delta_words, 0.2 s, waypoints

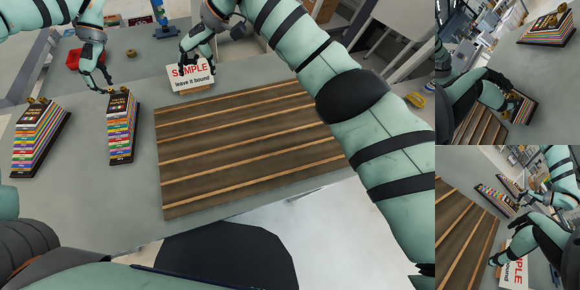R -64 272 380, 0 100 0, -100 0 -1, 50, tips 13 -3 104, 12 82 105, 5 36 62. L -356 322 394, 0 100 0, 24 0 97, 22, tips 13 -22 104, 20 -57 105, 6 -57 105. Base. Head 9 49. Camera 424, -3 87 49, 100 3 0

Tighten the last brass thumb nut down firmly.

R right 0 close 1t499501500i500500500m500501499 L up 1 away 1 ccw 6 close 1t500500500i500501500
